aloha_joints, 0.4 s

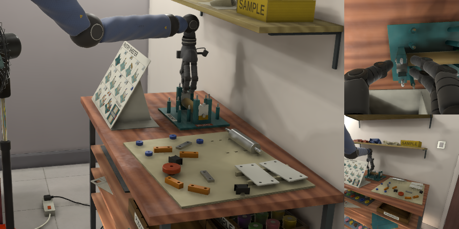R joints 43 8 6 49 27 -93 99, 973 -449 870, -1 -1 -100, -71 -70 1, 37, tips 0 -30 177, 15 29 178, -15 29 178. Torso joints 931. Base. Camera -1007 -1558 1464, 82 49 -30, 52 -85 4
[0.747, 0.141, 0.099, 0.859, 0.464, -1.628, 1.731, 0.24, 0.000, -0.030, 0.177, 0.015, 0.029, 0.178, -0.015, 0.029, 0.178, 0.931, 0.000, 0.000, 0.000]

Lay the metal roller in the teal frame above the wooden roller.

[0.718, 0.164, 0.070, 0.959, 0.506, -1.711, 1.742, 0.24, 0.000, -0.030, 0.177, 0.015, 0.029, 0.178, -0.015, 0.029, 0.178, 0.931, 0.000, 0.000, 0.000]
